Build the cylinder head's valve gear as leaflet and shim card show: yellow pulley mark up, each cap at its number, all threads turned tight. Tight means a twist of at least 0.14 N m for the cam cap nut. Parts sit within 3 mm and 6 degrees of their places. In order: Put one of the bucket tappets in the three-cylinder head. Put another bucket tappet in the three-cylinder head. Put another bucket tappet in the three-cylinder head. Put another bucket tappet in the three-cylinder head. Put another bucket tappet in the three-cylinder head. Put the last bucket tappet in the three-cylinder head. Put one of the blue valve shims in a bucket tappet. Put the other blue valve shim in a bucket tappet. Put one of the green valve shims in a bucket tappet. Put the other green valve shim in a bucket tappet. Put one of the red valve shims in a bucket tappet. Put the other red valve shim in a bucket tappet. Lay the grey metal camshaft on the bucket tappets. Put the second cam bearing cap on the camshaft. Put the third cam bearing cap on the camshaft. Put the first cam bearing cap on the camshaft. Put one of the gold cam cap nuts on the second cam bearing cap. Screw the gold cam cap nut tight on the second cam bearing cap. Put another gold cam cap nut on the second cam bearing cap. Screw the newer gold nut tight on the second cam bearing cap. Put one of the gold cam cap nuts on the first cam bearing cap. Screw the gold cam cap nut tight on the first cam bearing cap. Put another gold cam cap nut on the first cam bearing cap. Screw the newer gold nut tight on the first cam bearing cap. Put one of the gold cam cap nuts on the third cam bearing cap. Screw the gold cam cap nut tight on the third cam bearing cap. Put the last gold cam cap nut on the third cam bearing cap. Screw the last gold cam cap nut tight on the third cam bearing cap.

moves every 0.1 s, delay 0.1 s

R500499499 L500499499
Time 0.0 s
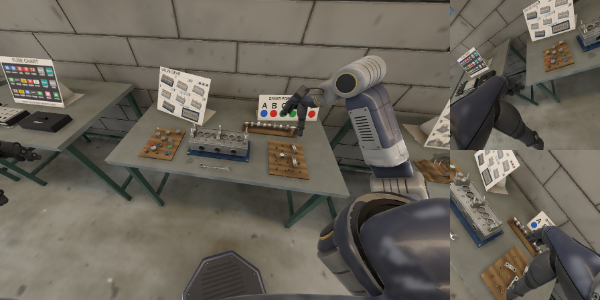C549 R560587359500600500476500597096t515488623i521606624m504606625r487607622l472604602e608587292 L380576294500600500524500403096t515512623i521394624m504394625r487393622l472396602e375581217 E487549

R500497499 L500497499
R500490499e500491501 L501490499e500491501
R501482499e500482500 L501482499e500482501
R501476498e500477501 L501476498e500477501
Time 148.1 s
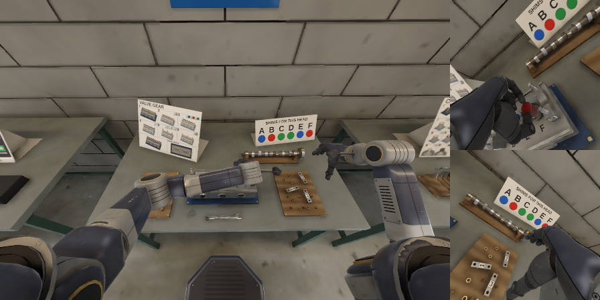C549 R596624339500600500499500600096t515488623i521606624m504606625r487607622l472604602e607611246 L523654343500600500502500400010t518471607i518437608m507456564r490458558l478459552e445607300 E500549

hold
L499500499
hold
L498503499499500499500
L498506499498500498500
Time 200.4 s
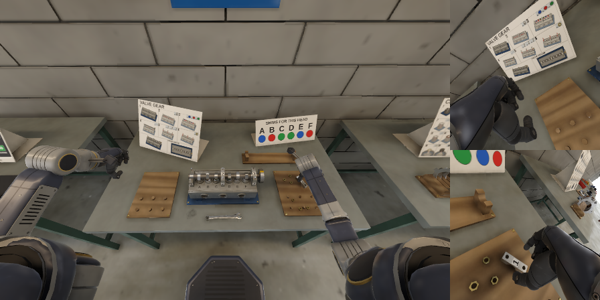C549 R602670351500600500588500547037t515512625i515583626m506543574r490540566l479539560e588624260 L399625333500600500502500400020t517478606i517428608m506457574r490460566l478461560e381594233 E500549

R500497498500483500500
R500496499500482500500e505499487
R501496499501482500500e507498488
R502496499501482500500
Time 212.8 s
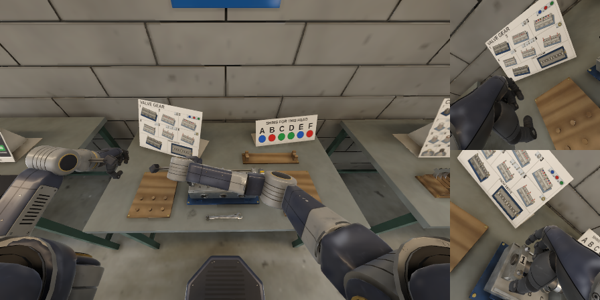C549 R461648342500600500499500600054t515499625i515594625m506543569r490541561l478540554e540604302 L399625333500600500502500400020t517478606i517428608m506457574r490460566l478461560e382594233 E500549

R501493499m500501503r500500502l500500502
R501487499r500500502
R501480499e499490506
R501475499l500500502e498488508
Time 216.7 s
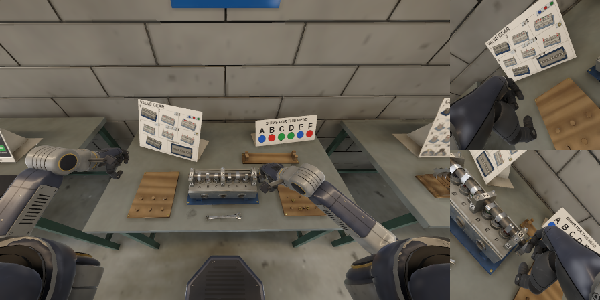C549 R545642327500600500469500595009t517529606i518563607m506543574r490540566l479539559e608609253 L399625333500600500502500400020t517478606i517428608m506457574r490460566l478461560e381594233 E500549

R550518490499496500500t500498501m500500501r500500501l500500501
R548521490500496500500
R547524491500495500500
R546525491500495500500
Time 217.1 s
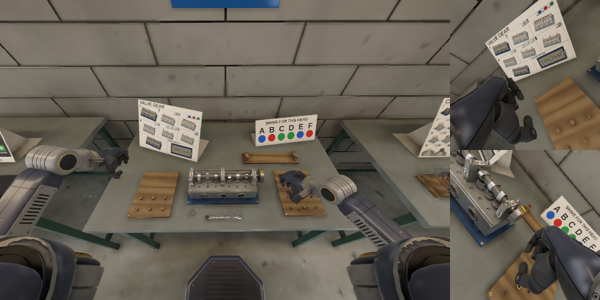C549 R566651324500600500463500593010t517529606i518565607m506543574r490540566l479539560e615600234 L399625333500600500502500400020t517478606i517428608m506457574r490460566l478461560e381594234 E500549

R546525491500496500500
R546525491500496500500
R545525491500495500500
R542525491501495500500
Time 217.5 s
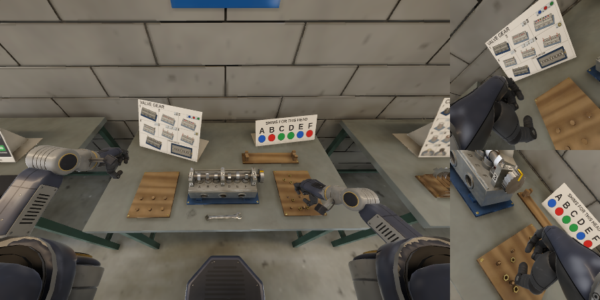C549 R587662320500600499457500590011t517529606i518565607m506543574r490540566l479539560e618593225 L399625333500600500502500400020t517478606i517428608m506457574r490460566l478461560e381594234 E500549

R533526492501496500500
R522527494
R511524497500499499500e495510504
R504519499
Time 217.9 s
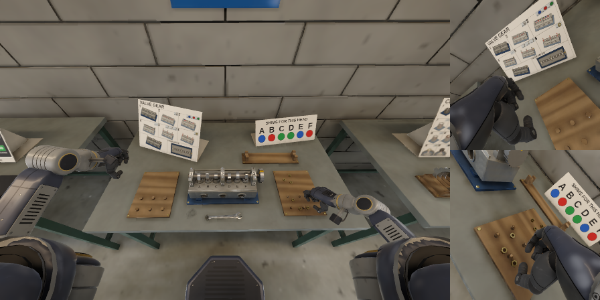C549 R600674318499600500453500588011t517529606i518565607m506543574r490540566l479539560e615596223 L399625333500600500502500400020t517478606i517428608m506457574r490460566l478461560e381594234 E500549

R500510499
R500503499
hold
hold
hold
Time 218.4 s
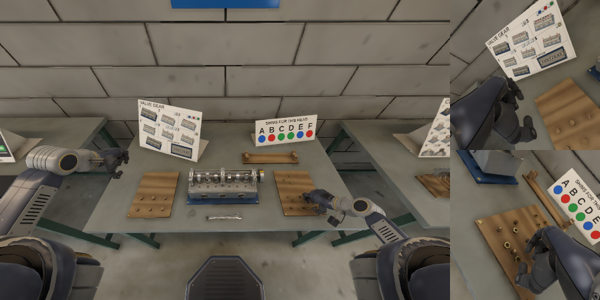C549 R600678318500600500453500588011t517529606i518565607m506543574r490540566l479539560e614598224 L399625333500600500502500400020t517478606i517428608m506457574r490460566l478461560e381594234 E500549

hold
R499499500
R498500500
R499500499
hold
R500499499
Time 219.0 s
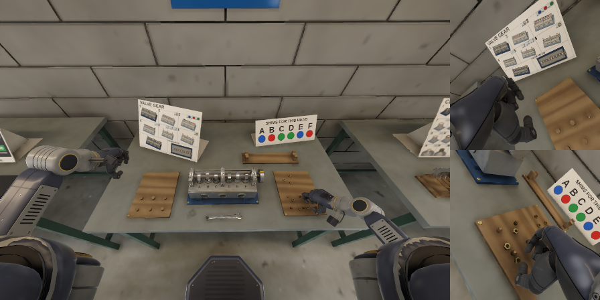C549 R600678318500600500453500588011t517529606i518565607m506543574r490540566l479539560e614598225 L399625333500600500502500400020t517478606i517428608m506457574r490460566l478461560e381594233 E500549

hold
R500503499
R499509499500499500500
R499514499
R500514499
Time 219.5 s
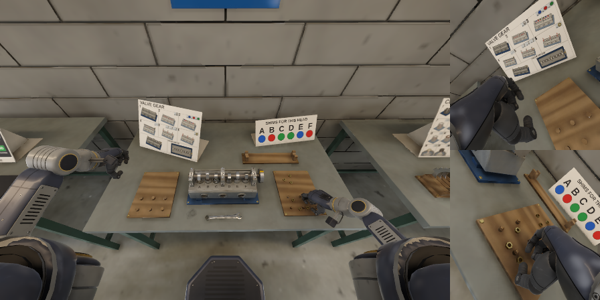C549 R599681318500600500452500588011t517529606i518565607m506543574r490540566l479539560e614600225 L399625333500600500502500400020t517478606i517428608m506457574r490460566l478461560e381594234 E500549

R500510499
R500505499
hold
hold
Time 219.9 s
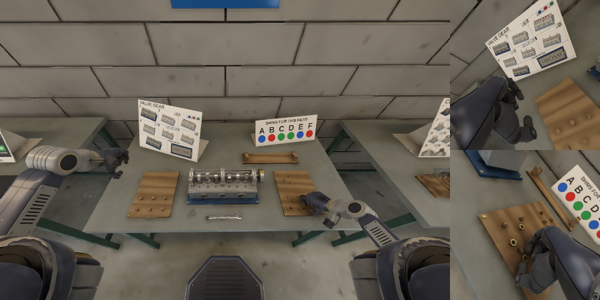C549 R599685318500600500452500588011t517529606i518565607m506543574r490540566l479539560e612602226 L399625333500600500502500400020t517478606i517428608m506457574r490460566l478461560e381594234 E500549

hold
hold
Ri500500501
hold
R501500498
Ri499501501
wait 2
Rt500505500i500495500
hold
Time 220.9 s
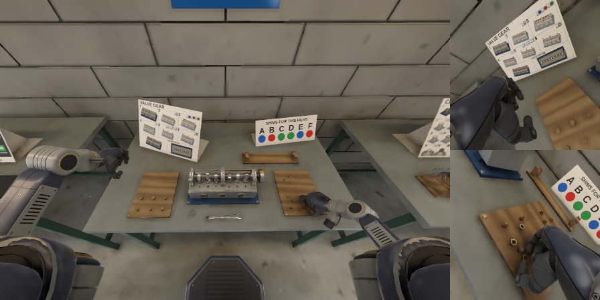C549 R600684318500600500452500588011t517529606i517565608m506543574r490540566l479539560e612602226 L399625333500600500502500400020t517478606i517428608m506457574r490460566l478461560e381594234 E500549

Ri501495500
Ri501495500
Rt500501500
Rt500498500i499500500
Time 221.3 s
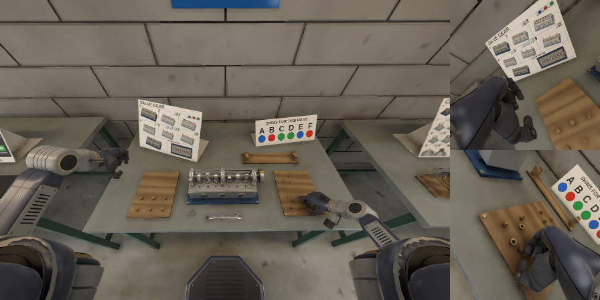C549 R600685318500600500452500588003t517533606i519559608m506543574r490540566l479539560e612602226 L399625333500600500502500400020t517478606i517428608m506457574r490460566l478461560e381594234 E500549

R500501499t500500499i500499499m500500499r500500499l500500499
Rt501503498i501497498m500500497r500500497l501500497
Rt501505498i501495498
Rm500500497r500500497l501501497
